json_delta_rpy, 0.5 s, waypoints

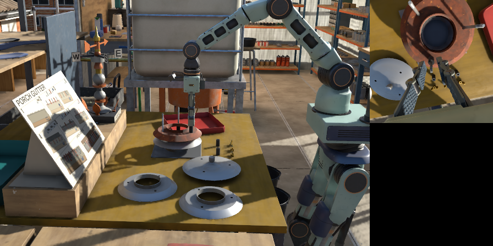R 585 19 1023, 0 0 -100, -1 -100 0, 29. Base. Camera 556 1664 1548, 3 -95 -31, -100 -4 1

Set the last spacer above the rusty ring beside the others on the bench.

{"arm": {"position": {"x": 0.2, "y": 0.1, "z": -19.7}, "rotation": {"roll": 0.0, "pitch": -0.2, "yaw": 0.0}}}
